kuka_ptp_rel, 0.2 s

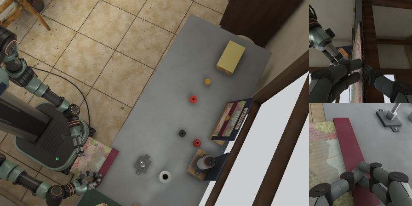R joints 11 -7 76 37 -64 0, 562 -37 793, 38 63 -67, 92 -28 26, 0, tips 0 -5 144, 12 4 146, -12 2 145. L joints -15 -7 68 112 -49 -135, 416 17 755, 71 -70 -9, -7 5 -100, 0, tips 0 10 145, 12 -5 145, -12 -6 145. Torso joints 754. Base. Camera 814 75 2189, -13 25 -96, 87 49 1

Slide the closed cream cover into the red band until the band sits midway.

L: PTP_REL {A1 0.82, A2 0.62, A3 0.45, A4 -1.62, A5 -0.05, A6 2.02}
